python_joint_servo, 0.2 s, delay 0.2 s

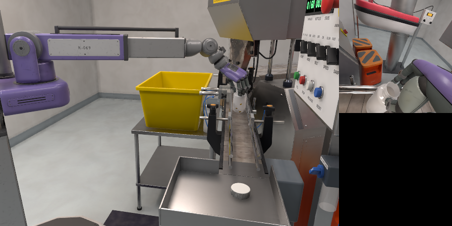R joints 26 88 200 -15 -48 58, 777 -356 103, 36 12 -92, 35 -94 2, 27, tips 15 23 122, 22 68 123, 4 64 122, -12 60 119, -28 62 108. Torso joints 687. Camera -88 -1136 373, 52 80 -31, 84 -54 0
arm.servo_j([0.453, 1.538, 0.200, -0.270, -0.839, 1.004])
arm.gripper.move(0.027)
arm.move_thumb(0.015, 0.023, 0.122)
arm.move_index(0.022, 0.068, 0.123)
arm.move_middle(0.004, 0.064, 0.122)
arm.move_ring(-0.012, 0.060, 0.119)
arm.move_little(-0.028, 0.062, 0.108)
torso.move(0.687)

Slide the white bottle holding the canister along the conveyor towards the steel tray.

arm.servo_j([0.532, 1.534, 0.185, -0.209, -0.817, 0.902])
arm.gripper.move(0.012)
arm.move_thumb(0.016, 0.039, 0.118)
arm.move_index(0.021, 0.056, 0.121)
arm.move_middle(0.004, 0.061, 0.121)
arm.move_little(-0.028, 0.063, 0.108)
